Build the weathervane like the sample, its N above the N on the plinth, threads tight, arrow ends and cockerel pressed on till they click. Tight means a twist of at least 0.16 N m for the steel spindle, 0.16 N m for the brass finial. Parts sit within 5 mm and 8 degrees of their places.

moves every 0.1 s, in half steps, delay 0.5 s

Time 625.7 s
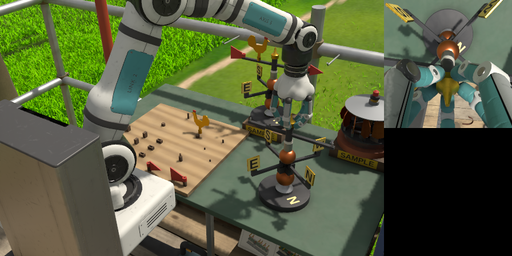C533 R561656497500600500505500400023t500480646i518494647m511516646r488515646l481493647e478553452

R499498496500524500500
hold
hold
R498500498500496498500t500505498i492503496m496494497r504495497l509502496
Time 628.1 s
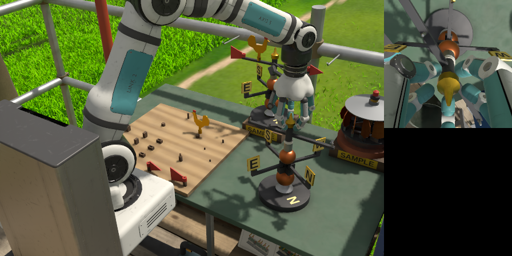C533 R561656497500600500595500470036t500474647i525492647m515521647r485521647l475492647e478553452

R500500498500394500500
R500498498500394500500
R498498498500394500500
R498500498500396500500
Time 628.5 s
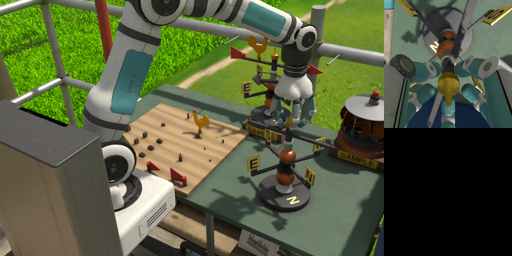C533 R561656497500600500593500538036t500474647i525492647m515521647r485521647l475492647e478553452

R498500498500396500500
R500500498500394500500
R500498498500394500500
R499498496500394498500
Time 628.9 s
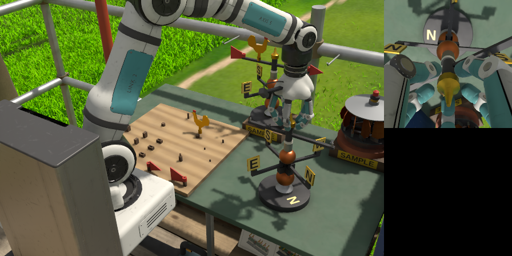C533 R561656497500600500538500593036t500474647i525492647m515521647r485521647l475492647e478553452

R497500496500394498500
R498500498500394500500
R498500500500394500500
R500498498500396500500
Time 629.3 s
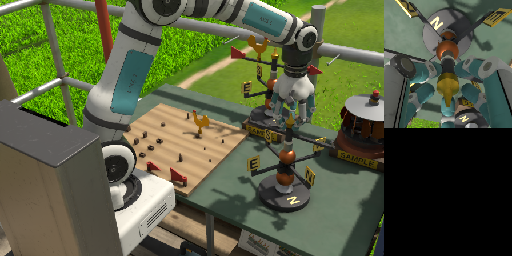C533 R561656498500600500452500588036t500474647i525492647m515521647r485521647l475492647e478553452

R500498498500410500500
R498500498500430500500
R498500498500458500500
R499498496502484500500
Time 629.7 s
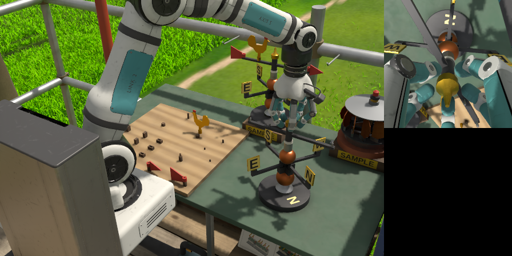C533 R561657498500600500404500526036t500474647i525492647m515521647r485521647l475492647e478553452

hold
R498500498
hold
hold
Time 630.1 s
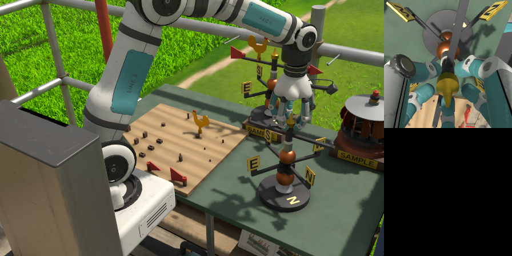C533 R561657498500600500403500474036t500474647i525492647m515521647r485521647l475492647e478553452

Rt500502500i497501500m498498500r502497500l502501500
Rt500505500i495501500m497495500r503495500l505502500
Rt500505500i495501500r503495500
Rt500505500i495502500m497495500r504495500l505501500
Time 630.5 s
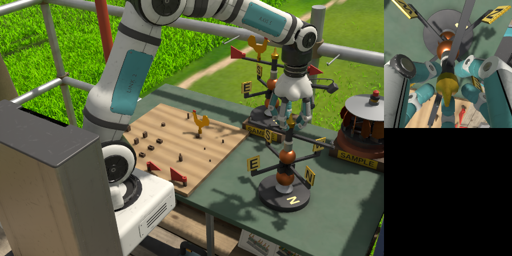C533 R561656497500600501404500473036t500474647i525492647m515521647r485521647l475492647e478553452

Rt500505500i495502500m496495500r504495500l505501500
Rt500500499i495502500m499499500r501499499l501500500
Rt500502498i497501498m497497497r503496497l503501498
Rt500506497i493502496m494493495r506492495l508503496
R500500498500506500500t500508497i491503494m493491494r508490494l511503495
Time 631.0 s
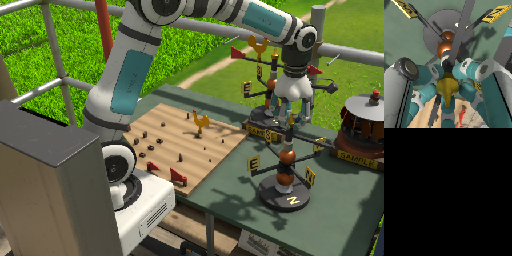C533 R561657498500600501404500473026t500479647i520493647m512517647r488517647l480494647e478553452

R500498498500528500500l510503495
R500498498500554500500
R500498498500580500500r506490495
R500498498500596500500
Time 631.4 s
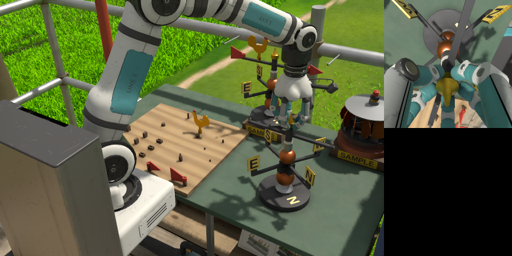C533 R561657497500600500404500473024t500479646i519494647m512515647r488516647l481494647e478553452

R500498498500604500500
R499498496500606500500
R499498496500606500500
R500498498500606500500
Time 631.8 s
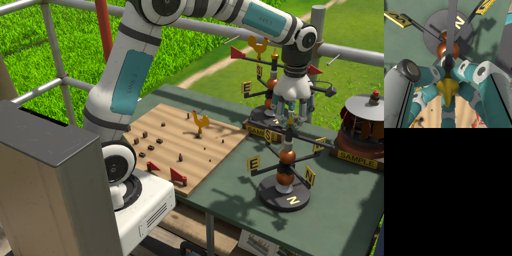C533 R561657498500600500400500502023t500480646i518494646m512515647r489516647l481495647e478553452

R500498498500606500500
R499498496500606500500
R499498496500606500500i491504496m492493495r506490494l510501495
R499498496500606500500
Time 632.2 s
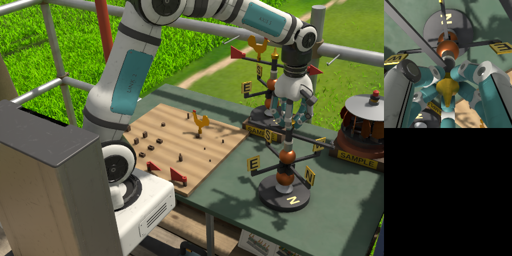C533 R561657498500600500430500571023t500480646i518494646m512515647r489516647l481495647e478553452

R499498496500606502500
R499498496500606502500
R499498496500606500500
R497498496500606500500
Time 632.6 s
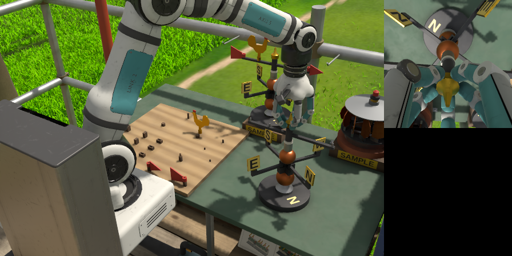C533 R561657498500600500502500600023t500480646i518494646m512515647r489516647l481495647e478553452

R497498496500606500500
R497498496500606500500
R497498496500606500500
R497498496500606500500
